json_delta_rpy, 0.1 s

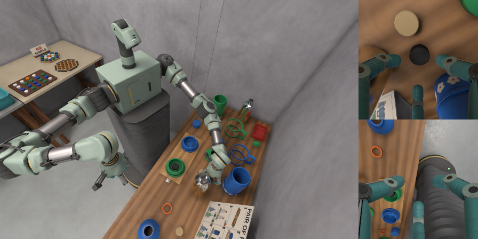R 370 -329 344, 0 0 -100, -100 10 0, 46, tips 0 -31 146, 27 16 146, -26 15 147. L 618 55 71, 0 0 -100, -21 98 0, 57, tips 0 37 146, 31 -18 146, -31 -19 146. Base. Camera 698 -355 1025, -42 47 -78, 71 70 4

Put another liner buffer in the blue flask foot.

{"left": {"position": {"x": 0.2, "y": 0.9, "z": -6.8}, "grip": 0.41}}
